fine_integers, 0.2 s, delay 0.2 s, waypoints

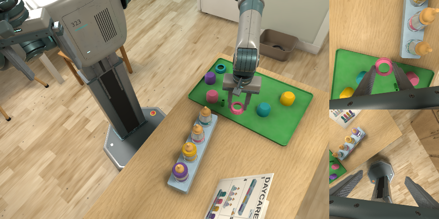R 339 -216 545, 0 0 -100, -50 -87 0, 128. L 621 273 148, 0 0 -100, -82 -58 0, 50. Base. Camera 946 -227 998, -51 26 -82, 63 76 -14
33864,-21617,54477,-30304,8130,-22,12800,62113,27299,14774,-27879,14474,3,4979,0,0,0

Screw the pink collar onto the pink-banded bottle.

33840,-21581,54483,-30375,8118,0,12800,62069,21705,16520,-30048,9229,2,3979,6,-11,-5
